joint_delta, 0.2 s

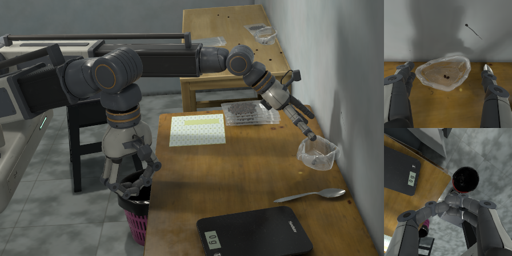R joints 32 109 97 1 -109 114, 468 -427 192, 0 1 -100, -83 -56 -1, 0, tips 0 -6 129, 12 3 130, -12 4 130. L joints -12 91 249 1 -46 99, 870 -14 103, 68 -16 -72, -10 -99 12, 126, tips 0 75 146, 12 -72 147, -12 -73 147. Torso joints 463. Camera 615 -1352 766, -3 90 -44, 100 0 -7

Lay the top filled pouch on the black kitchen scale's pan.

Rt500501499i500499499m500500500 L502503498499492504493t500492500i500508500m500508500
